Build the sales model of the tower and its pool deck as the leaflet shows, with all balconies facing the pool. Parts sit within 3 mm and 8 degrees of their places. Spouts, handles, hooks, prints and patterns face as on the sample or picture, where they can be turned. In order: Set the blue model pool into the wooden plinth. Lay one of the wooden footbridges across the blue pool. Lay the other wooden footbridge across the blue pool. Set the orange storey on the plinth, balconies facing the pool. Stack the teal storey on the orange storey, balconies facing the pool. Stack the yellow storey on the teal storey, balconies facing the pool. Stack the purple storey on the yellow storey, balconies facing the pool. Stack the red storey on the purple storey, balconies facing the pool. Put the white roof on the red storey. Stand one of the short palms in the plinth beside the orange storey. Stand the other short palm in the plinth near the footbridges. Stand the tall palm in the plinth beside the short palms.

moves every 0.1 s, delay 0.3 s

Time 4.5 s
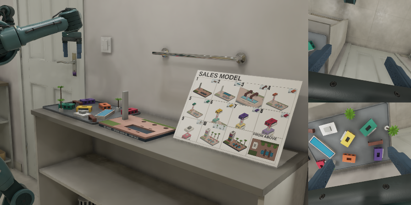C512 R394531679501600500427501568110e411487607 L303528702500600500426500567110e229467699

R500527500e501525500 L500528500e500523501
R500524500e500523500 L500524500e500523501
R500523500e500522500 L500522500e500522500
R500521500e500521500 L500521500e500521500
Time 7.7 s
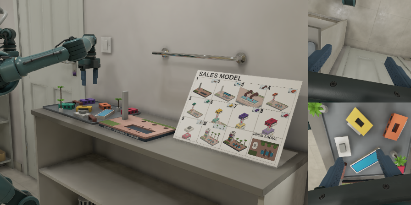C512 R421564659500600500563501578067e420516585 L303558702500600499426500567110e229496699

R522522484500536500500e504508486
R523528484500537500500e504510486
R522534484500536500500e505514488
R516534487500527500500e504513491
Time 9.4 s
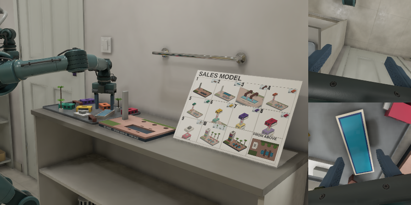C512 R440593645500600499598500478067e424527572 L303558702500600499426500567110e229496699

R500508500
R500504501
hold
R500500500
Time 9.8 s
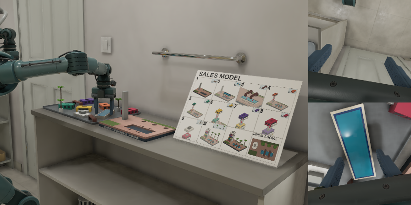C512 R440598644500600499598500478067e425528572 L303558702500600499426500567110e229496699

hold
R500500500500500500478
hold
hold
hold
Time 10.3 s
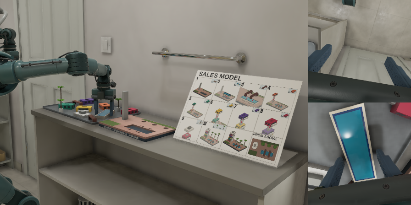C512 R440599644500600499598500478067e425529573 L303558702500600499426500567110e229496699

hold
hold
R500500500500500500492
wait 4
R500488500
R499476497
R493472483500498500500
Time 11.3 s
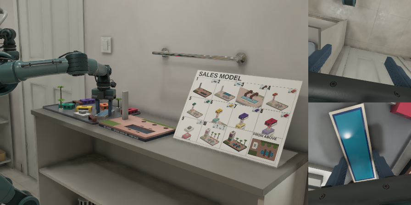C512 R440599644500600499598500478050e425529573 L303558702500600499426500567110e229496699

R487478465500495500500
R493484450500490500500
R502488441500486501500
R513492438499482501500
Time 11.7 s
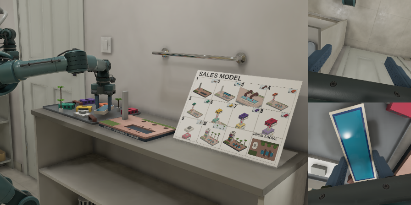C512 R438590639500600499598500480050e424526564 L303558702500600499426500567110e229496699

R521495439499480500500e486511451
R527498441499479500500e484512456
R532500443500478500500e484512463
R537502446499477500500
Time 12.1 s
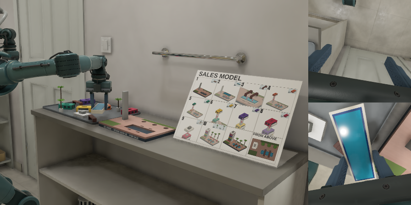C512 R440585615500600500600500502050e420530541 L303558702500600499426500567110e229496699

R540502449499477500500
R544504453499477500500
R549506457500477499500
R553508467500478499500
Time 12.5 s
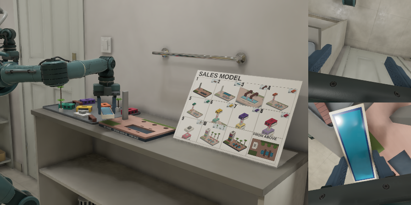C512 R452585594500600500595500530050e415533530 L303558702500600499426500567110e229496699

R555509477500479499500
R549510493499484499500
R538509505499491499500
R523506510500496499500
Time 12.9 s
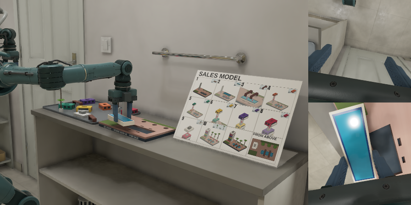C512 R471588576499600500581501558050e414535529 L303558702500600500426500567110e229496699

R512504509
R506502506500499500500
R503501504
hold
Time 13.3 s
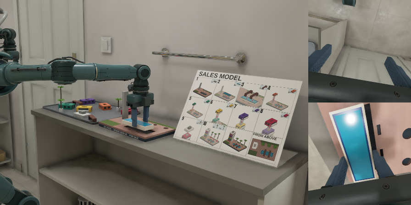C512 R487591575499600499571501570050e421533542 L303558702500600499426500567110e229496699

hold
hold
R499500499500501500525
R498499497
R497498497500501499500
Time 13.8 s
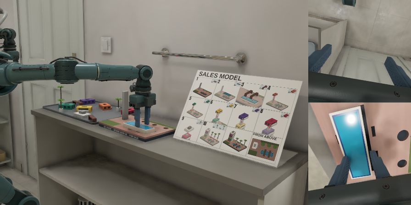C512 R489592577499600499570501571043e422533545 L303558702500600499426500567110e229496699

R498499498501501499500
hold
R499500500
hold
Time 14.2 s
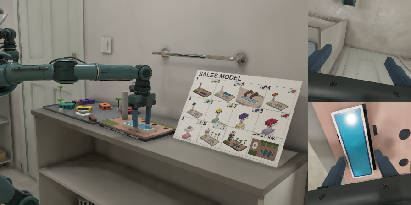C512 R488591576500600499571500570067e421533543 L303558702500600499426500567110e229496699

hold
R500502500
R501505500
R500506500
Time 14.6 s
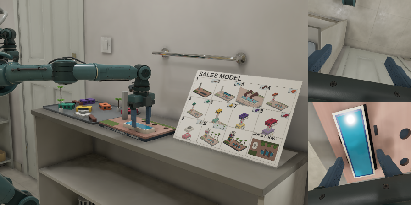C512 R488591576500600500572500570068e421533542 L303558702500600499426500567110e229496699

R500505500
R500504500
R500503500
R500502500
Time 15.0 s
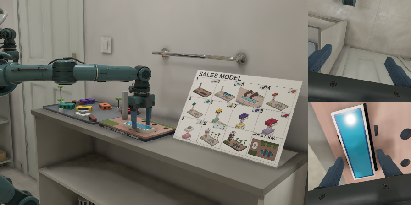C512 R488593576500600500572500570068e421534543 L303558702500600499426500567110e229496699

R500501500
hold
hold
R500500500499500500477
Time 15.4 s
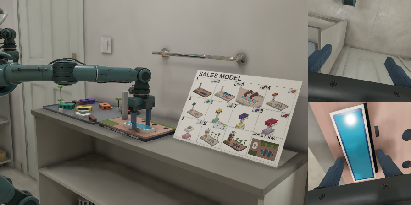C512 R488594576500600500572500570068e421534543 L303558702500600499426500567110e229496699

hold
hold
hold
hold
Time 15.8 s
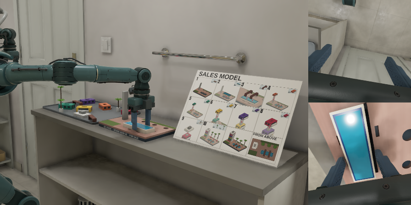C512 R488594576500600499572500570053e421534543 L303558702500600499426500567110e229496699

hold
R500500500500500500492
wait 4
R500498500
R501496501
R502496503
R502497504500499500500
R502499503
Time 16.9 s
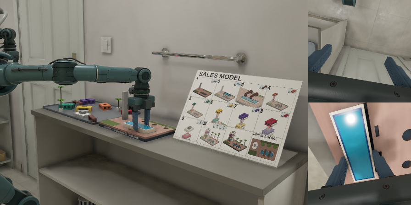C512 R488594576500600499572500570050e421534543 L303558702500600499426500567110e229496699

hold
R501500501
hold
hold
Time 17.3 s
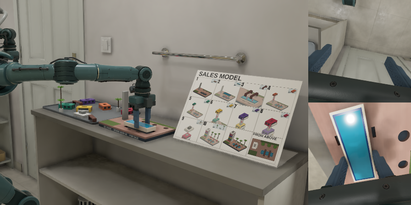C512 R489593577500600499571500570050e422534545 L303558702500600499426500567110e229496699

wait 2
R500501500
R499502500
R499503500
R500505500
R500506500
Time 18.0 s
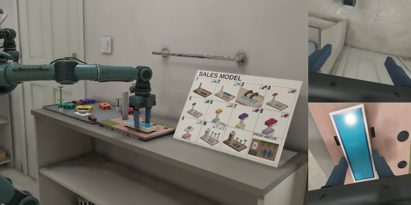C512 R489593577500600499571500570050e422534545 L303558702500600499426500567110e229496699

R500505500
R500505500
hold
hold
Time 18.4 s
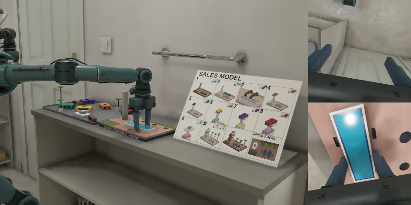C512 R489595577500600499571500570050e422534545 L303558702500600499426500567110e229496699

hold
R500501500500500500510
R500500500
hold
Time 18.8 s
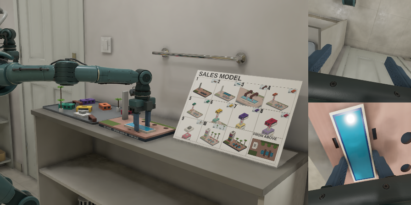C512 R489596577500600499571500570050e422535545 L303558702500600499426500567110e229496699

hold
hold
hold
R500488500500500500533
R500475500
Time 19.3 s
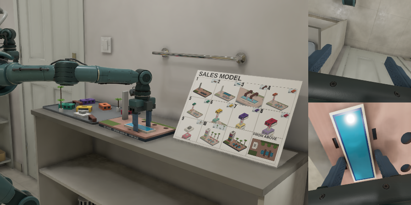C512 R489596577500600499571500570060e422535545 L303558702500600499426500567110e229496699

R499460501500499500500
R497451504
R491446513500496500500
R484446522500492500500
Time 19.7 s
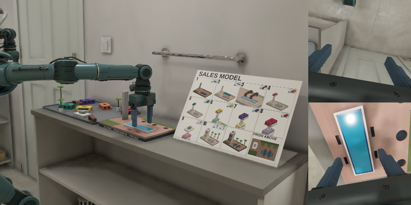C512 R489589577500600499571500570078e421533545 L303558702500600499426500567110e229496699

R476454532499488500500e497480505
R470465540499486500500e498484506
R465476546500484501500e500490508
R463484549500483501500e501492511
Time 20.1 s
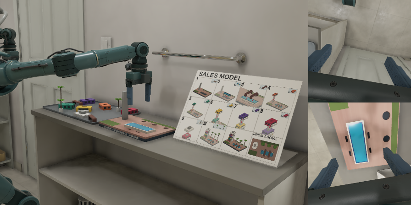C512 R482565586501600499563500578093e421524546 L303558702500600499426500567110e229496699

R462492550500482501500e501492514
R461496551500482500500
R461501552500481501500
R461504551501482501500
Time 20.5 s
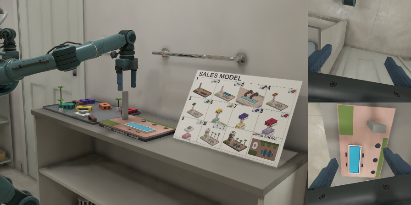C512 R469557604501600499545501589093e421521549 L303558702500600500426500567110e229496699

R462507551501482501500
R462509550500482501500e501494530
R462511551500482500500
R462513550501482500500
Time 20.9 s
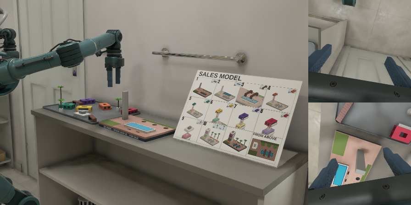C512 R453558625501600499520501598093e422519558 L303558702500600499426500567110e229496699

R462514550501482500500
R462515550500483501500
R463517549500483501500e492501544
R464518548501483500500
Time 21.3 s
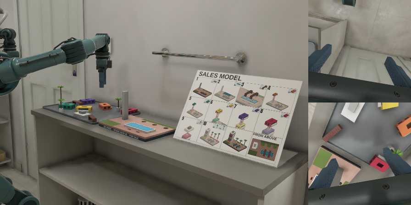C512 R437563647501600499493501600093e422517572 L303558702500600500426500567110e229496699

R463519549501482500500
R463520548500483500500
R463521548500483500500
R464522548501483500500
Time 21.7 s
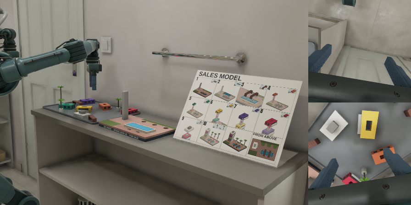C512 R419571670501600499465501594093e417519596 L303558702500600500426500567110e229496699

R465524547501483500500
R465525546500484500500
R471522538500487500500
R479517528501490500500
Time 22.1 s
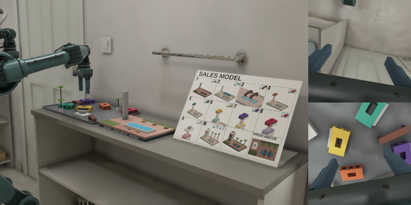C512 R404580690501600499442501582093e407525616 L303558702500600500426500567110e229496699

R488512517501494500500
R493508509501497500500
R498505504
R500503502500499500500
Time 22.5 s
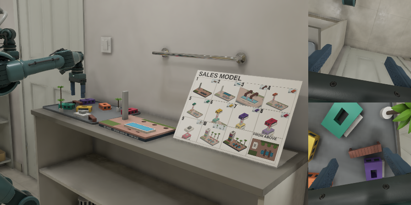C512 R394588703501600499431501572093e397530627 L303558702500600500426500567110e229496699

hold
R500500500
hold
hold
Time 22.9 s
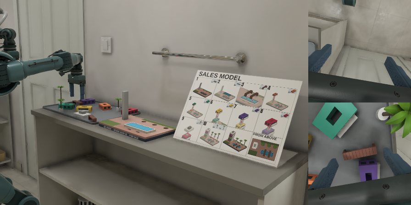C512 R393589704501600499429501571093e395532630 L303558702500600499426500567110e229496699

R501505500
R502511501500501500500
R502516501
R501517500
R500514500
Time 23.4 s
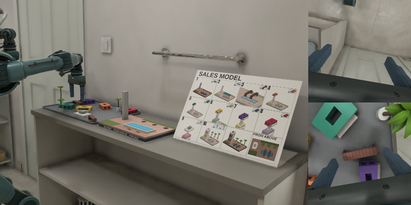C512 R394591704501600499429501571093e395532630 L303558702500600499426500567110e229496699

R500509500
R500505500
hold
hold
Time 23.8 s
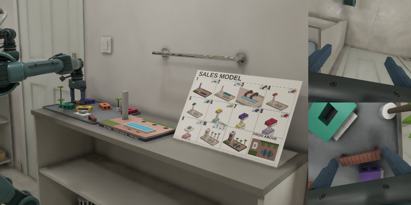C512 R394597705501600499430501571093e395536630 L303558702500600499426500567110e229496699

hold
R500500500500500500477
hold
hold
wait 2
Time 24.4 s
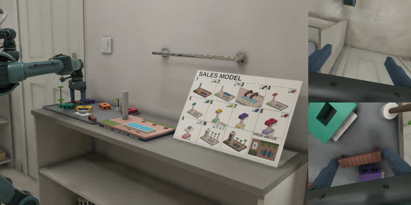C512 R394598704501600499430501571087e395536630 L303558702500600499426500567110e229496699

hold
hold
R499500500500500500490
hold
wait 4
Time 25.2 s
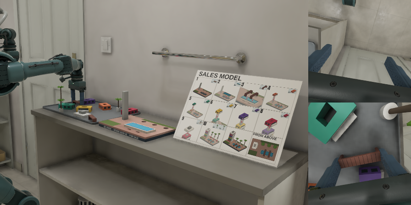C512 R394598704501600499430501571077e395536630 L303558702500600499426500567110e229496699

R498490497
R496480492500501500500
R495474477500504500500e521476479
R496474462500507500500
R503476450500511500500
R511479444500514501500
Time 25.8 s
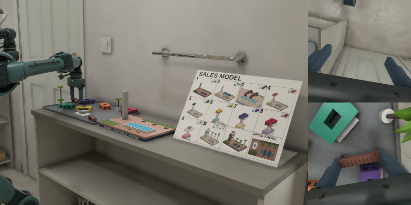C512 R392591700501600499432501573077e399531626 L303558702500600499426500567110e229496699

R518482443499516501500
R523485443499517500500
R526487443499517500500
R529489444499518501500e517492442
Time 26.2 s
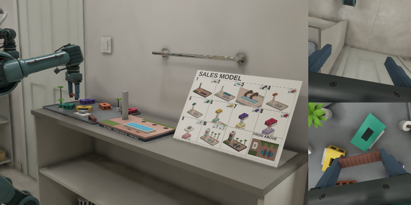C512 R396582678501600500446500584077e414522605 L303558702500600499426500567110e229496699

R531491445499519501500
R533492445500519500500
R535493446500518500500
R536494447499519500500
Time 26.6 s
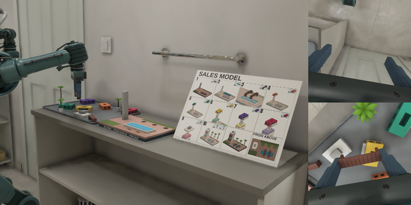C512 R406578657500600500467500594077e420520587 L303558702500600499426500567110e229496699

R536496448499519500500
R537497449499519500500e494508450
R539498449499519500500
R540499451499519500500
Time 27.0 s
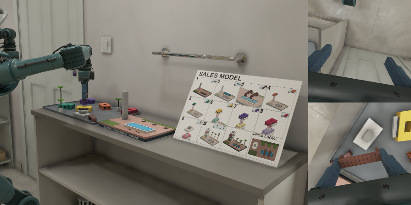C512 R422575632500600500497500600077e423523557 L303558702500600499426500567110e229496699

R541501452500519500500
R542502453500519499500
R543504454499519499500
R545506456499519500500
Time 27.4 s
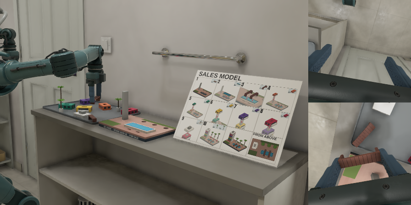C512 R436575614499600500521500598077e420526543 L303558702500600499426500567110e229496699

R547509459500519500500
R548512462500519499500
R549518469499518499500e503498506
R549523478499516499500
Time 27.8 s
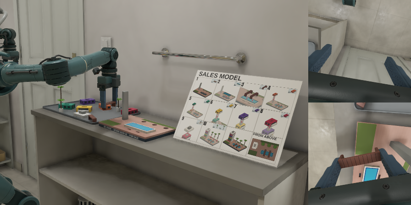C512 R457577592499600500551500586077e416533531 L303558702500600499426500567110e229496699

R542524491500511499500
R531524501500506499500
R518517506500503499500
R509509507
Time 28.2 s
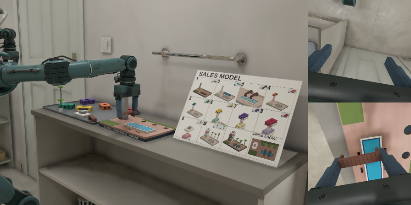C512 R477586582499600500569501572077e418532536 L303558702500600499426500567110e229496699

R504504505
hold
R500501501
R500500501
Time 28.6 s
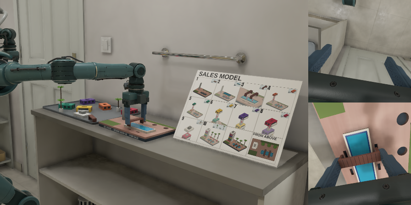C512 R482591584499600500571501570077e420533542 L303558702500600499426500567110e229496699

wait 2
R500501500
R500504500
R500506500
R500506500
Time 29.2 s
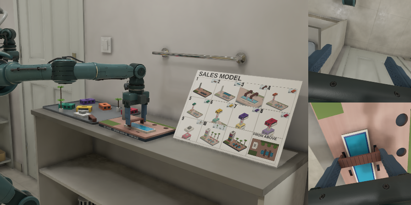C512 R482591584500600500571500571077e421533542 L303558702500600499426500567110e229496699

R500505500
R500505500
R500506500
R500506500
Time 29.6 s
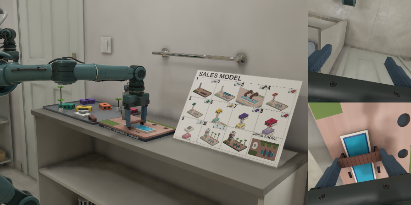C512 R482593584500600500571500571077e421533542 L303558702500600499426500567110e229496699

R500505500
R500503500
hold
hold
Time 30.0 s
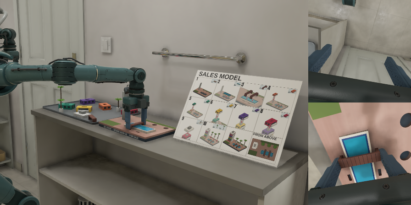C512 R482596584500600500571500571077e421534542 L303558702500600499426500567110e229496699

R500501500500500500510
R500500500500500500509
hold
hold
hold
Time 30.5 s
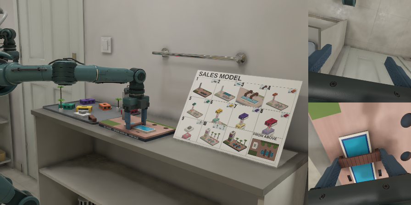C512 R482596584500600500571501571081e421534542 L303558702500600499426500567110e229496699

hold
R499489499500500500507
R495479498500499500500
R481476499500492500500
R464479501500485500500
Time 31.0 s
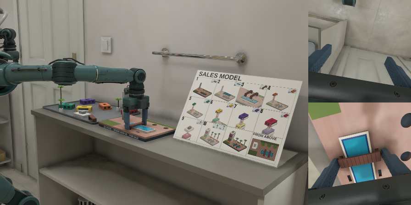C512 R482596584499600499571501571086e421534542 L303558702500600499426500567110e229496699

R452485509500477500500
R447490519500471500500
R446495527499468500500
R447497531500467501500
